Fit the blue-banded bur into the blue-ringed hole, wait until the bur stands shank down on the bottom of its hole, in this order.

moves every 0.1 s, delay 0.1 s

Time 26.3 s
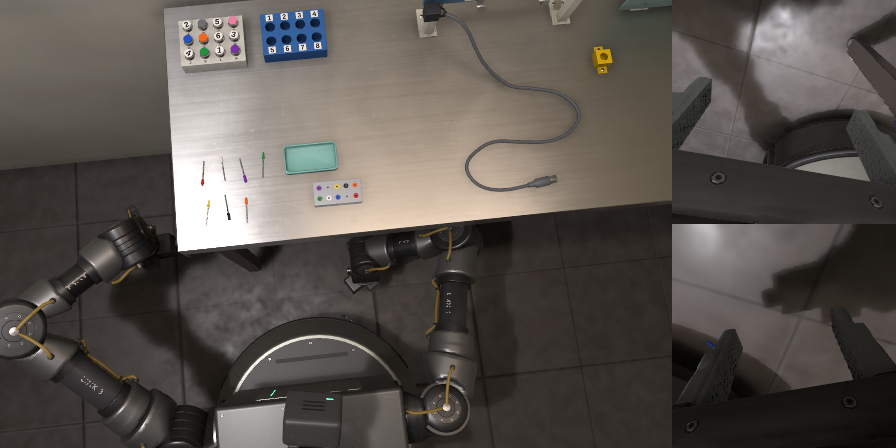C580 R525917276505600494572500570087e570816295 L400841285501600493598500519110e362751245

R487516483501469501500
R488516482501469501500
R488516481501476501500
R490516481500485501500
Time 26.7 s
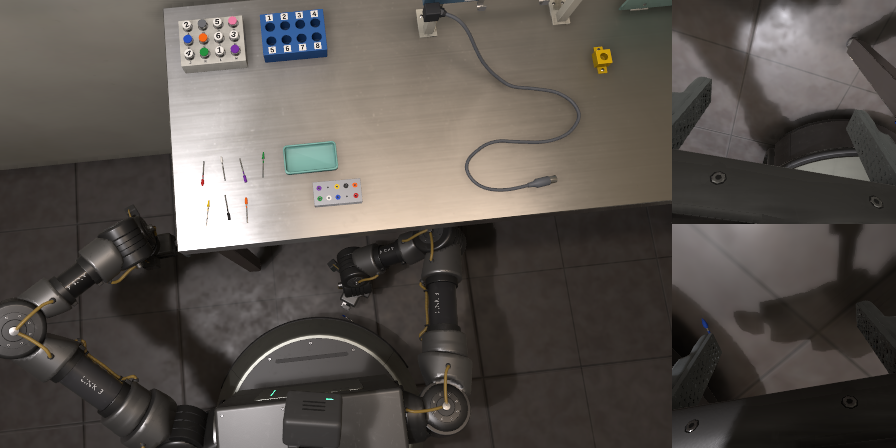C580 R520923269505600498537500593110e561822294 L400841285501600493598500519110e362752245

R500500500500500500500
hold
hold
hold
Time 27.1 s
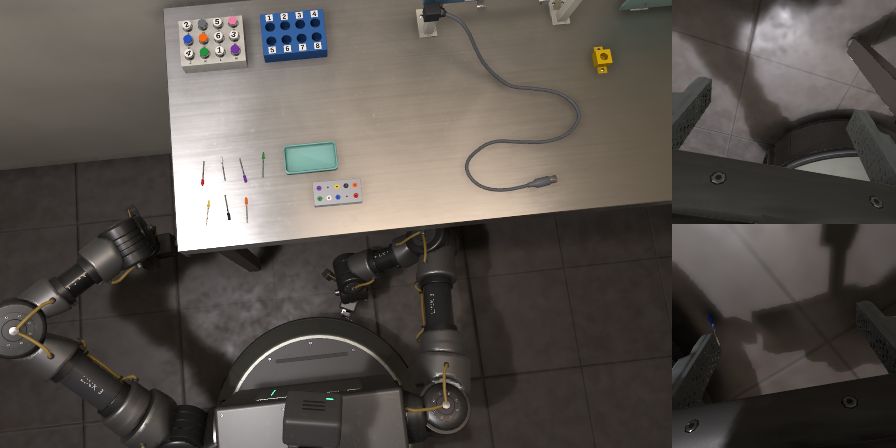C580 R520924268505600498534500594110e562822294 L400841285501600493598500519110e362751245

hold
R499500500500501500482
R498502499499503498500
R496504499498506495464
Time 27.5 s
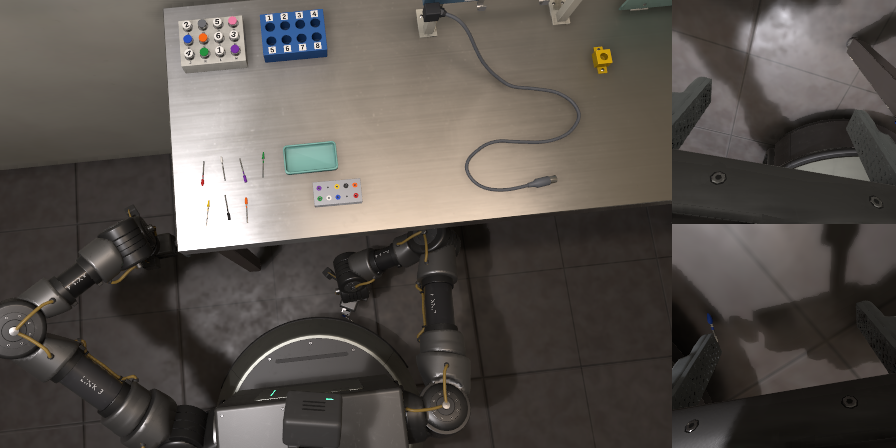C580 R519924268506600498536500593104e561823294 L400841285501600493598500519110e362752245

R495504497496512490500
R496504496493518485466
R497503494490522483500
R497503493488523483477
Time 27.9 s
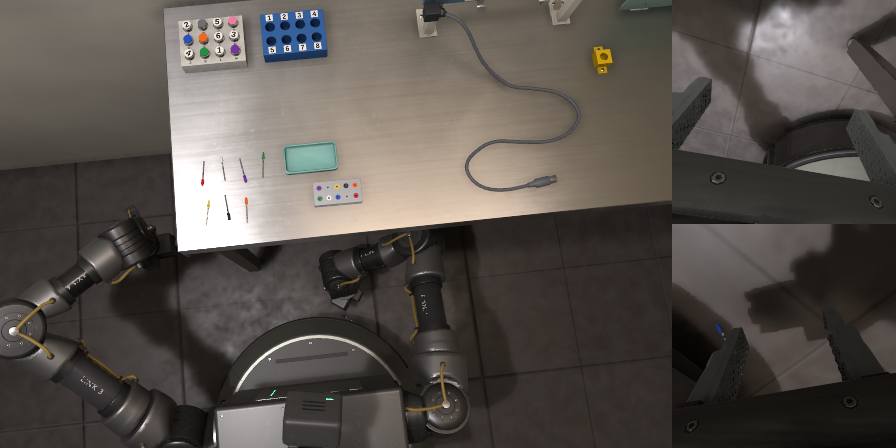C580 R518926266521597486555500584056e550825293 L400841285501600493598500519110e362751245

R496503491487524484500e473507494
R496503491486523485478e472504494
R496503491485523486500e476506493
R496503491485523488500e480509492
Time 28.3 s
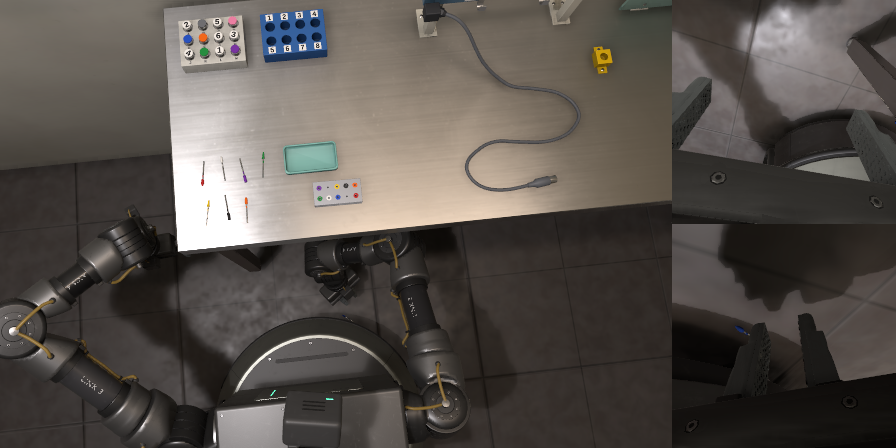C580 R516927263532586460578500563020e540828290 L400841285501600493598500519110e362751245

R496504490483523489500e482511490
R496503491483522491500
R497504491484520493500
R497504490487516495500
